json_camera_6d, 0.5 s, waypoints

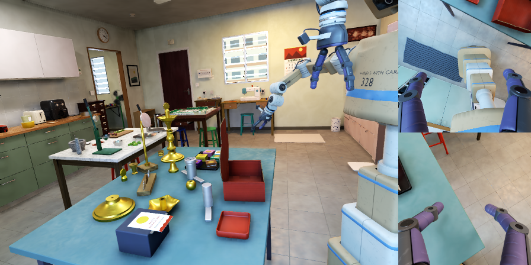R 370 -24 1467, -31 69 65, 78 -21 59, 70, tips 0 -44 146, 0 43 146. L 355 -130 619, 9 97 23, -10 -22 97, 126, tips 0 75 146, 0 -74 147. Base. Camera 1277, -9 -97 -23
{"right": {"position": [0.370, -0.024, 1.467], "rotation": [-0.548, -0.693, 0.469, 0.777, -0.213, 0.593], "gripper": 0.070, "thumb": [0.000, -0.044, 0.146], "index": [0.000, 0.043, 0.146]}, "left": {"position": [0.355, -0.130, 0.619], "rotation": [-0.991, 0.111, -0.081, -0.104, -0.217, 0.971], "gripper": 0.126, "thumb": [0.000, 0.075, 0.146], "index": [0.000, -0.074, 0.147]}, "base": [0.000, 0.000, 0.000]}

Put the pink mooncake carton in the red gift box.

{"right": {"position": [0.370, -0.024, 1.466], "rotation": [-0.547, -0.693, 0.469, 0.777, -0.212, 0.593], "gripper": 0.071, "thumb": [0.000, -0.045, 0.146], "index": [0.000, 0.043, 0.146]}, "left": {"position": [0.355, -0.131, 0.619], "rotation": [-0.991, 0.110, -0.082, -0.104, -0.217, 0.971], "gripper": 0.126, "thumb": [0.000, 0.075, 0.146], "index": [0.000, -0.074, 0.147]}, "base": [0.039, -0.105, 0.259]}
